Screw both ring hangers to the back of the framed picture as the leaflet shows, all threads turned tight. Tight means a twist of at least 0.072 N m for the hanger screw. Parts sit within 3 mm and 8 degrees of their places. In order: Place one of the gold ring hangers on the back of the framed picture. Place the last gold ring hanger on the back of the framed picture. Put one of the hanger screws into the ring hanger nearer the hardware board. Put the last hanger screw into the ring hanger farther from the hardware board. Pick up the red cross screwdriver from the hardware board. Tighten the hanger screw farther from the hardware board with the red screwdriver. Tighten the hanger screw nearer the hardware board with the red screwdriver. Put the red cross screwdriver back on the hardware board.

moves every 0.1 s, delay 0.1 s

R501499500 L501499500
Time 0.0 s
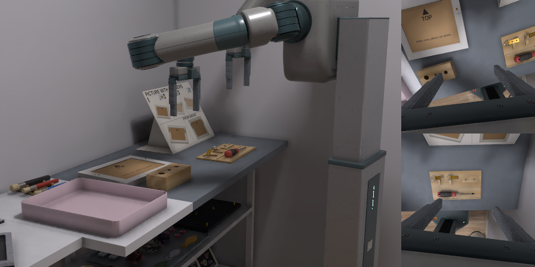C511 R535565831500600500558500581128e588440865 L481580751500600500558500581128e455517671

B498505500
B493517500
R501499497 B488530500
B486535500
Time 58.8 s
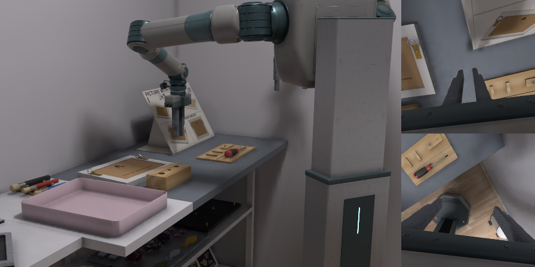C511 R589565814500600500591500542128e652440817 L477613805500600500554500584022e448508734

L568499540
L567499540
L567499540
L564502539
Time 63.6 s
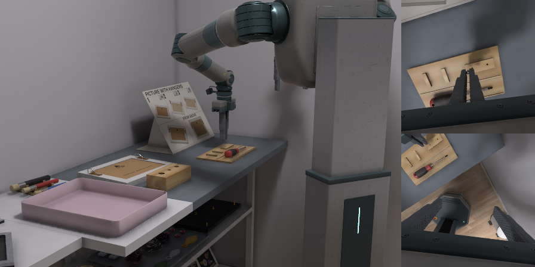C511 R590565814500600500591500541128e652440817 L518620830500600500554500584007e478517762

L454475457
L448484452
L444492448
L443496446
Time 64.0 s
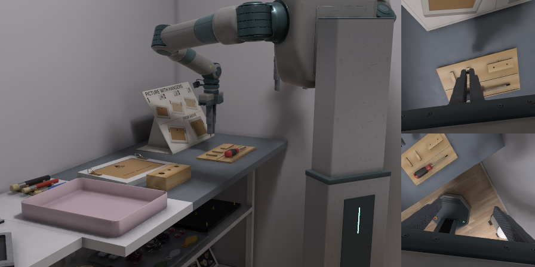C511 R590565814500600500591500542128e652440817 L504614817500600500554499584007e465511752

L442498446e456491448
L442499445e460491447
L442499445
L441500445
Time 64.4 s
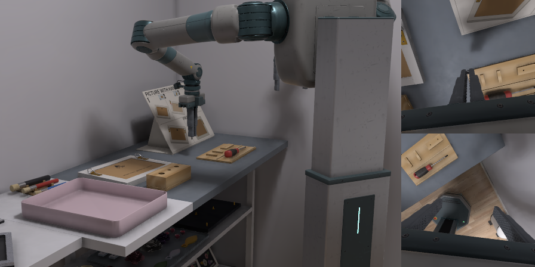C511 R589565814500600500591500541128e652440817 L484613798501600500554500584007e448508734

L441499446
L441499445
L442499445e477491439
L442499445
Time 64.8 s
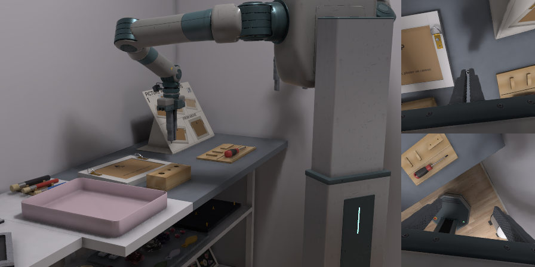C511 R589565814500600500591500541128e652440817 L461613777501600500554500584007e435505707

L442499445
L442499445
L442499445
L442499446
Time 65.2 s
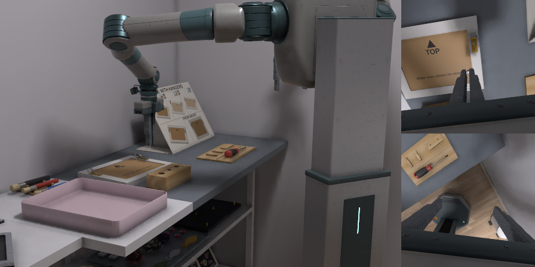C511 R589565814500600500591500541128e652440817 L441613759501600500554499584007e431503685

L442499446e497494451
L442499446
L442499446
L443499447
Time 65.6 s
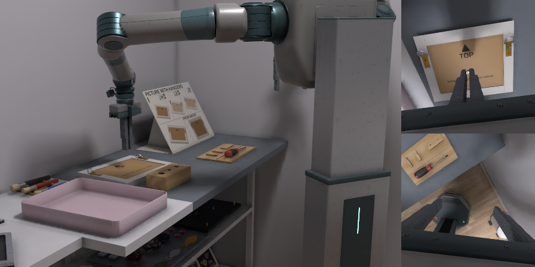C511 R589565814500600500591500541128e652440817 L421613740501600500554499584007e430501668

L447503450
L453508455
L463513464
L473516475
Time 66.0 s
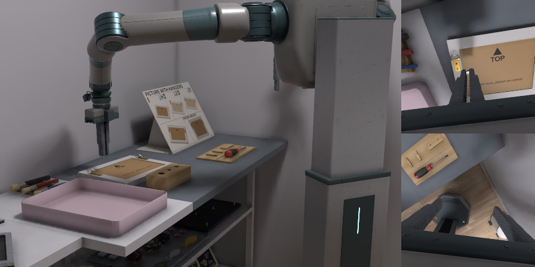C511 R589565814500600500591500541128e653440817 L406615726501600500554499584007e431502660

L485517485
L494515493
L499510497
L501506499e499499509
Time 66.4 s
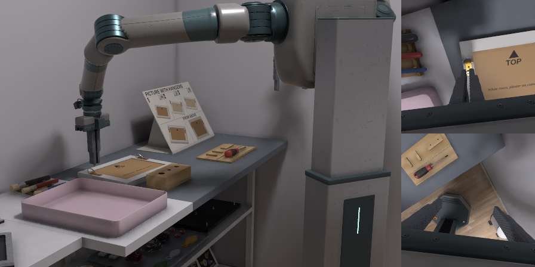C511 R589565814500600500591500541128e653441817 L400621721501600500554500584007e431504659

Le499498508
hold
L501499500
hold
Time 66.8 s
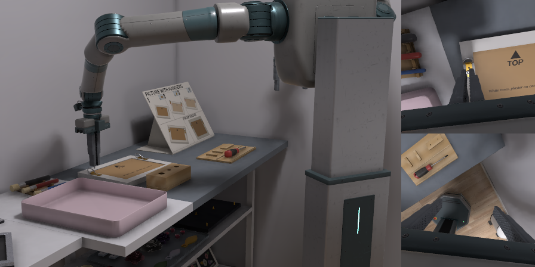C511 R589565814500600500591500541128e652440817 L400623721501600500554500584007e431503660

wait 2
L502498500
L503498500
hold
L503498500
hold
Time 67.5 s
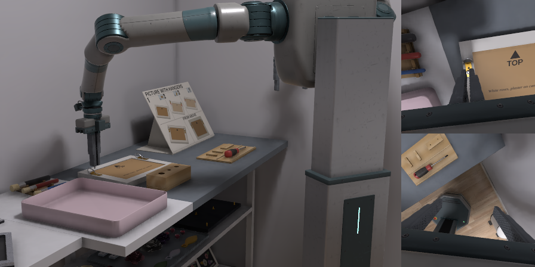C511 R589565814500600500591500541128e652440817 L400623721501600500554500584007e431503661

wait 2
L501499499
L501501500
L501503500
L502504500
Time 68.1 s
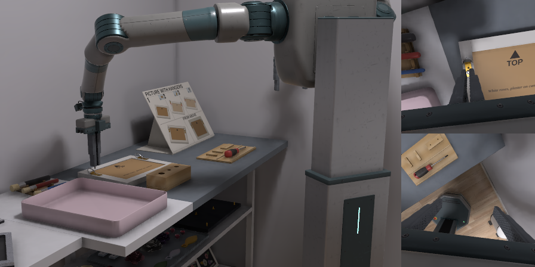C511 R589565814500600500591500541128e652440817 L401623721501600500554500584007e431503661

L502505500
L501505500
L501505500
L501505500
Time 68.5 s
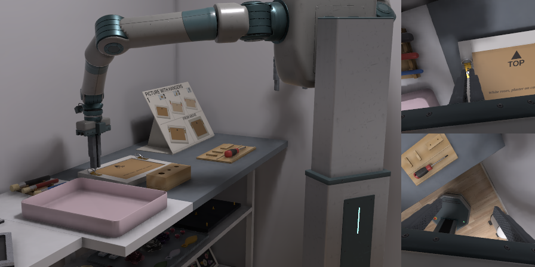C511 R589565814500600500591500541128e652440817 L401625721501600500554500584007e431504662

L501505500
L501504500
L501502500
L501501499
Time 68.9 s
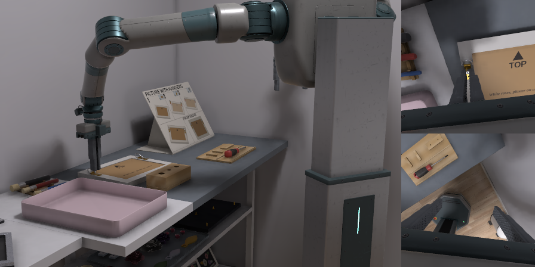C511 R589565814500600500591500541128e652440817 L401627721501600500554500584007e431505663

L501501499
L502501499
L502501500
L502501500
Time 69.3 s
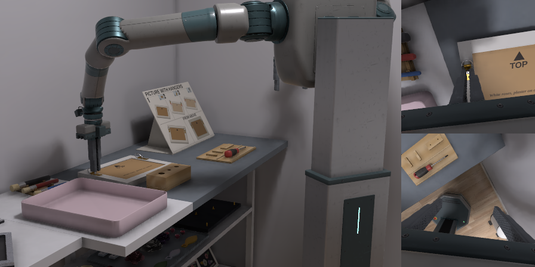C511 R589565814500600500591500541128e652440817 L401628721501600500554500584007e431506664

L501502500
L501503499
L501503499
L501503499
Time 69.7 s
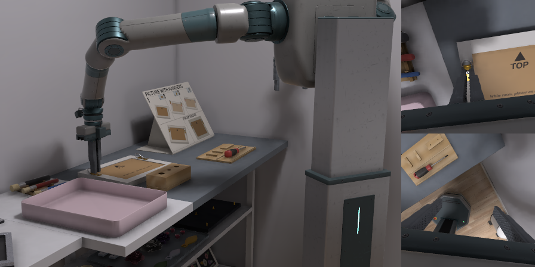C511 R589565814500600500591500541128e652440817 L401630721501600500554500584007e431506664

L501502500
L501498500
hold
hold
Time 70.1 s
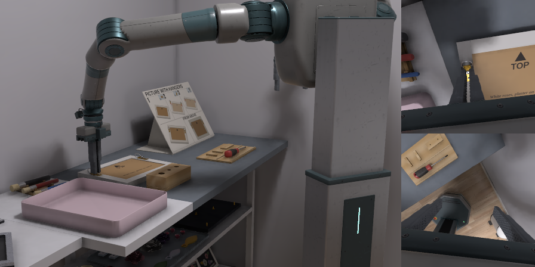C511 R589565814500600500591500541128e652440817 L401630721501600500554500584007e431506665

hold
hold
hold
R497503499500495500500e499511506 L501498500500500501511
R492508498500489500460e499524513
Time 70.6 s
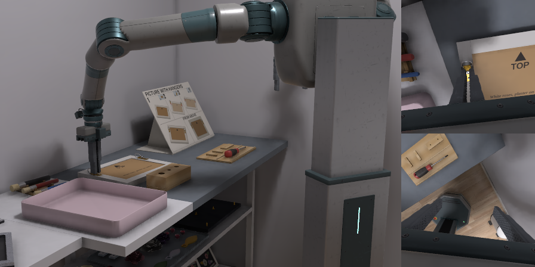C511 R589565814500600500590500543128e652441818 L401630722500600500554500584018e431506665

R482518498500478500460e496542522
R473526497500468500460e490558527
R463535497500458501460e480569528
R457540496500451501466e466563522
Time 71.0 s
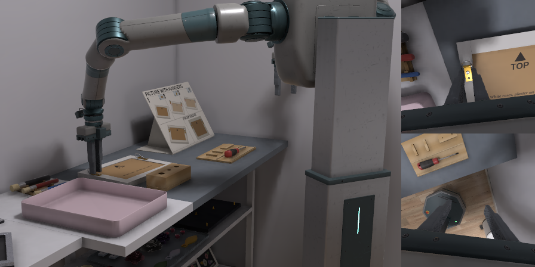C511 R581573813501600500571500570053e649458825 L401630722500600500554500584018e431506665

R453543496500446501500e452551514 L501497499
R451543495500444501500 L501494499
R450544494501444501500 L502489499501499499500
R451544494501444501500 L505483500500499499500
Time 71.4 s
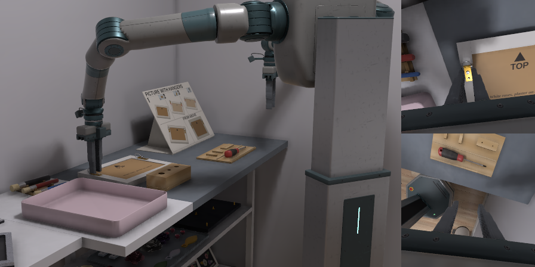C511 R566586812501600499523501597048e637470829 L400629722500600500554500584018e431506664

R452544495500444501500e446541496 L511475504499496498500
R452544495500444501500e446540492 L519467509498493496500
R452543496500445502500e448540489 L531461516496489493500
R453543496500446502500 L541458522495486490538
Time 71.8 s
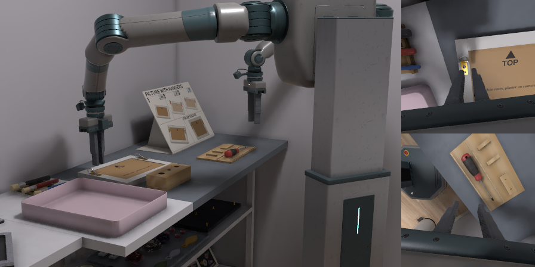C511 R549602810501600499459501591048e619484828 L404621723503600499549500587018e431503661

R458540496501451502500 L550458526495483488500
R464536497501458501500 L556459530495482487500
R474529498501469501500 L560460532495481486500
R484522499501480501500 L562461534496481485500e498491520
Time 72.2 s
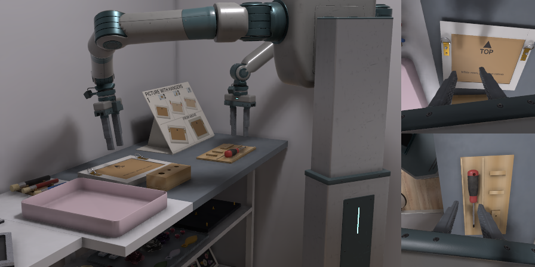C511 R535616809501600499417501556048e605498824 L420607733517598495531499595056e431500663

R493514499501489501500 L563461535497480485500
R498508499 L563461536498480485500
L564461537499480484500
L563461537499480484500
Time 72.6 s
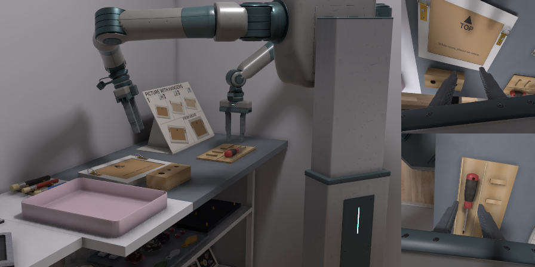C511 R532621808500600500410500544048e600504821 L441594745534594498508499600056e430497668

L563461537500480484500e499494513
L562460538501480485500
L562460539503480485500
L561460538504480485500
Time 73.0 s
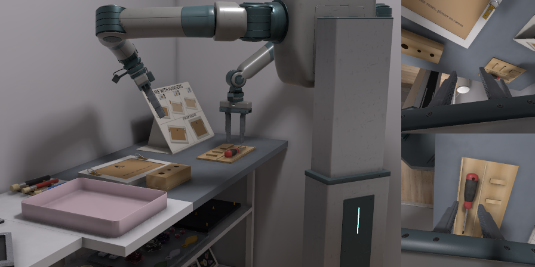C511 R531621808500600500410500544048e600504821 L462581759549587508484500599056e430495672

L557463535504482486500
L550467531504484488500
L538475524503488490500e499498507
L527482517503491493500e500498506
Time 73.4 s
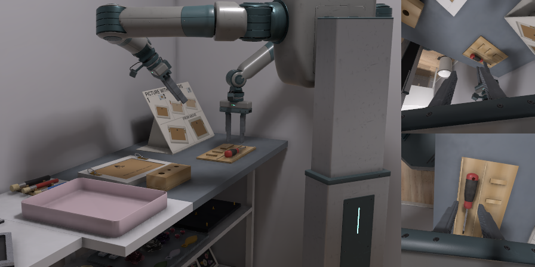C511 R532621809500600500410500544048e600504821 L481569771559577524462500593056e430495673

R501500499 L515489510
hold
hold
hold
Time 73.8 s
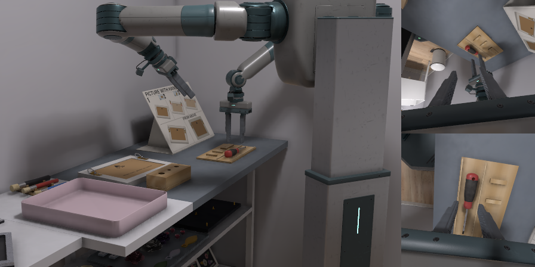C511 R531621808500600500410500544048e600504821 L485566774560575528458500591056e430494674

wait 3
R503498499
hold
hold
L502499499
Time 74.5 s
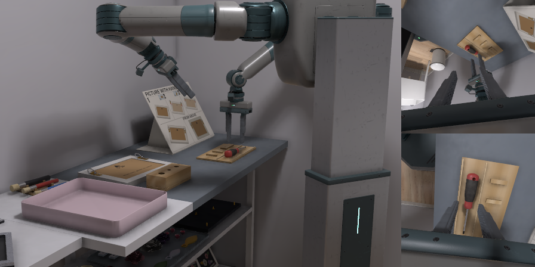C511 R532621808500600500410500544048e600504821 L484566774560575528458500591056e430494674

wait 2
R501501500
R501504500
R501509500
R502513500e496510497
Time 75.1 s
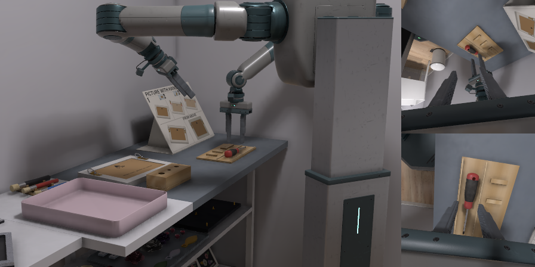C511 R532622809500600500410500544048e600505821 L485566774560575528458500591056e430494674

R502516500500501500500e495513496
R501517500e497515496
R501517500
R501516499
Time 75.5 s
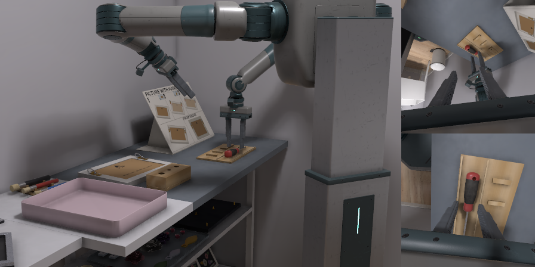C511 R532628809500600500411500545048e599509820 L485566774560575528458500591056e430494674

R501513499e502520497
R501508499e506518499
R502504499
hold
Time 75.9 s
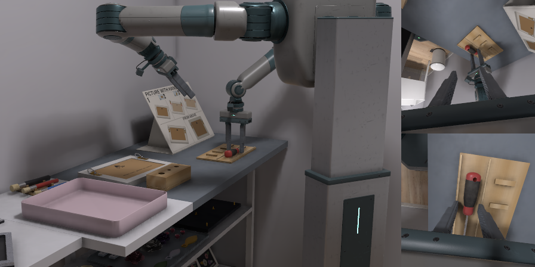C511 R532632809500600500411500545048e600515820 L485566774560575528458500591056e430494674

hold
hold
R501499500500500501460
R501499500500500501460
R501499500500500500460
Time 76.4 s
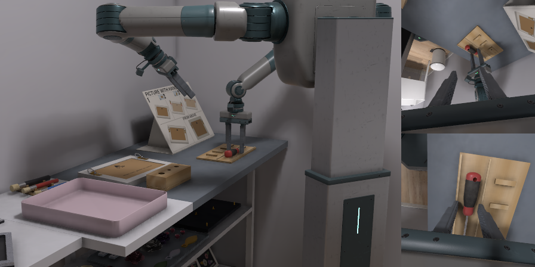C511 R532632809500600500411500545040e601515820 L485566774560575528458500591056e430494674

hold
R501499499500500500500
hold
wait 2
R502497500
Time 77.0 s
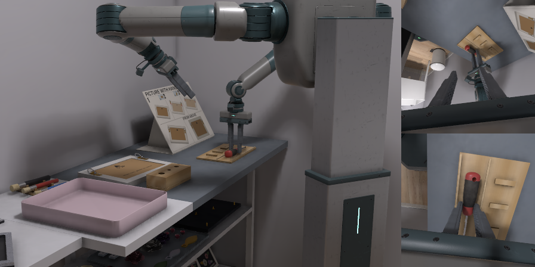C511 R532632809500600500411500545027e601515820 L485566774560575528458500591056e430494674

R502494499
R501487499
R500481498499501501500
R495473494496504503500
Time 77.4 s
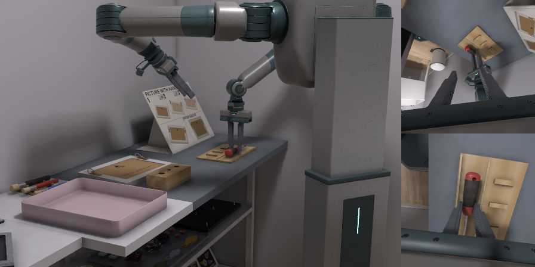C511 R532629808500600500411500545027e601513820 L485566774560575528458500591056e430494674

R490467488492508505500
R482462479487513508500e513490507
R475458473483518512500e520493509
R468456467480522516500e524501509
